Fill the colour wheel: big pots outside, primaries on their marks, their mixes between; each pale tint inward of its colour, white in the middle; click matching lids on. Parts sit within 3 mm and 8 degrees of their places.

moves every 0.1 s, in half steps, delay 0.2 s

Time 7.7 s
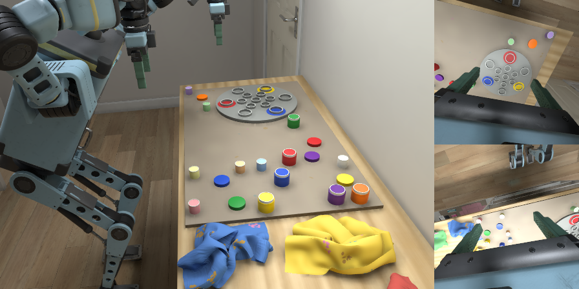C532 R444594484499600500492500600110e393546428 L494598582500600500494500600110e440562634

hold
B501499499
B502496497
B504492495
B505488492
B507484490
B509481487
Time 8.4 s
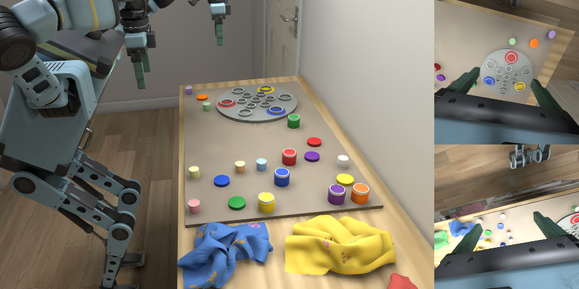C532 R445594481499600500494500600110e393546424 L496598579500600500495500600110e443562630

B511478485
B513475482
B514471481
B514469479
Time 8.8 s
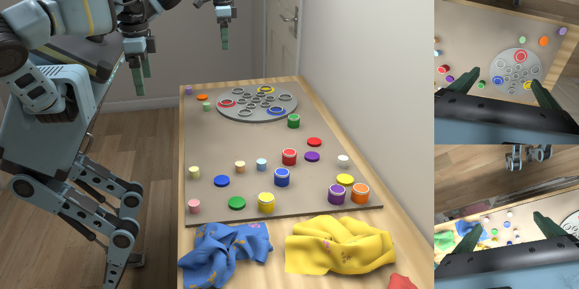C532 R447594471499600500497500600110e393546417 L501598567500600500498500600110e449562621

B515467477
B517465476
B518463475
B518462474
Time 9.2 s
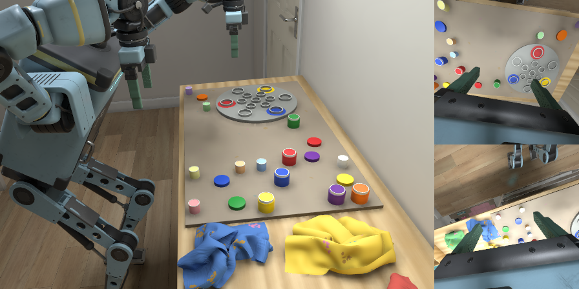C532 R449594450499600500504500600110e391546398 L510598541500600500506500600110e464562596

B517461474
B518461474
B518462474
B518462474
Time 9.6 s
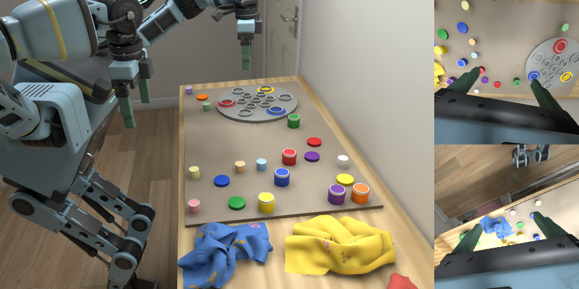C532 R450594427499600501512500599110e388546379 L518598513500600500513500599110e476562571

B517463475
B517464475
B516465476
B515467478
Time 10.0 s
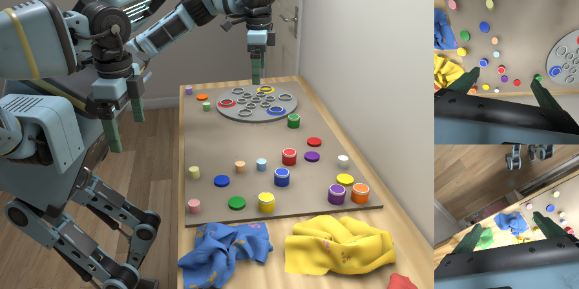C532 R449594404499600501520499598110e383546361 L523598485500600500521500598110e487562546

B514470480
B513473482
B512476484
B510479485
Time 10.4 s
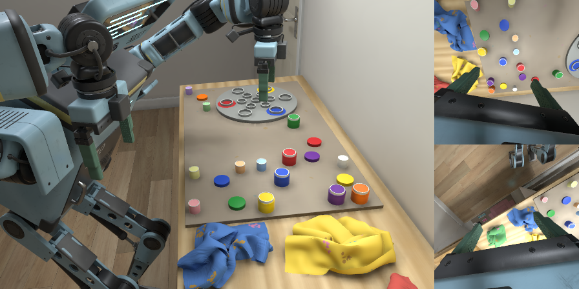C532 R446594384500600501526499596110e379546347 L526598460500600500527500596110e493562525

B508483488
B507486490
B505490493
B503494496
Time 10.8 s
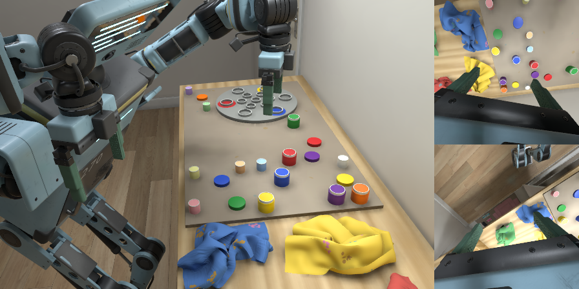C532 R444594373500600501530499595110e375546339 L527598445500600500531500595110e497562512

hold
hold
hold
hold
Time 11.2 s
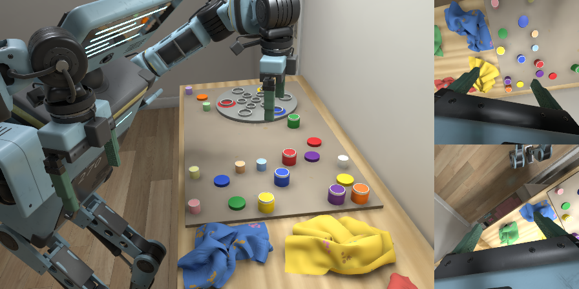C532 R444594370500600501531499595110e375546337 L527598441500600500532500595110e497562510

hold
E502500
E517500
E546500
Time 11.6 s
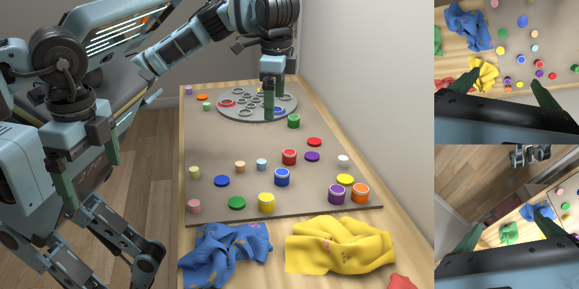C532 R444594370500600501531500595110e375546337 L527598441500600500532500595110e497562510

E581500
E610500
E627500
E629500
